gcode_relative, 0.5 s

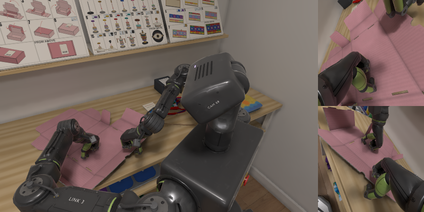R 386 -36 789, 2 1 -100, 97 22 2, 9, tips 16 16 107, 20 37 69, 6 44 74, -10 41 66, -21 39 60. L 541 59 744, -3 17 -98, -22 96 18, 7, tips 13 -19 106, 20 -37 68, 6 -44 74, -10 -40 66, -22 -39 60. Base. Camera -79 387 1466, 49 -66 -57, -80 -61 2

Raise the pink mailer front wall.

T1 G91 G1 X20.3 Y0.3 Z-13.7 A2.0 B-7.4 C-0.2 S9.0
T2 G91 G1 X0.0 Y0.0 Z0.0 A0.0 B0.0 C0.0 S8.5
